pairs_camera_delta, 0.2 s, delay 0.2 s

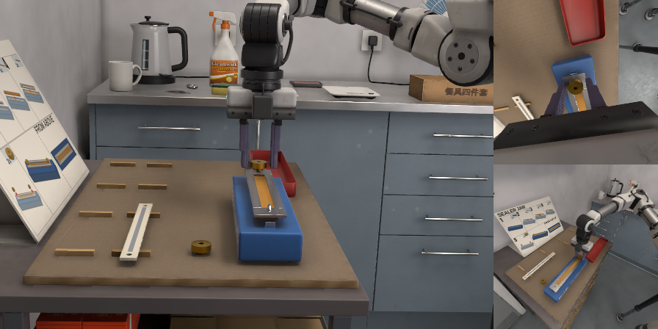R 21 -7 1136, -3 97 22, 100 2 5, 37. Base. Camera 349, 4 -97 -23

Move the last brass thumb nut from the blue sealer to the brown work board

position x=+0 y=+0 z=+0 rotation rx=+0.0 ry=-0.2 rz=+0.1 grip=-18
